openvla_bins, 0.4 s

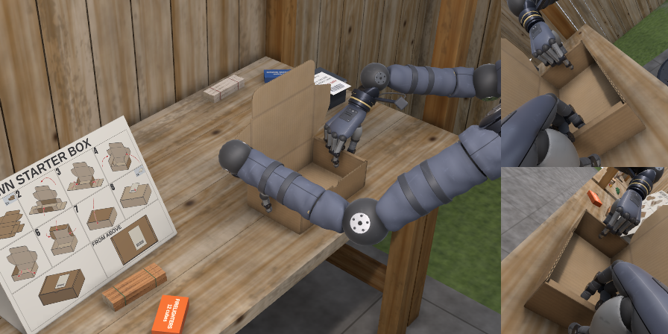R 232 -18 1977, -8 86 51, -71 31 -63, 19, tips 15 22 124, 15 70 125, 6 43 69, -10 41 61, -21 40 57. L 58 81 1829, 5 77 64, -65 51 -56, 18, tips 15 -24 124, 15 -72 126, 7 -43 73, -10 -41 66, -21 -39 59. Base. Camera 1180, 1 -82 -58

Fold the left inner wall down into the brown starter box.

128 128 128 128 128 128 59 128 130 128 128 128 128 127 128 133 128 128 130 128 128 129 128 128 128 128 128 128 59 128 128 128 128 129 128 128 127 129 128 128 128 128 128 128 128 128 128
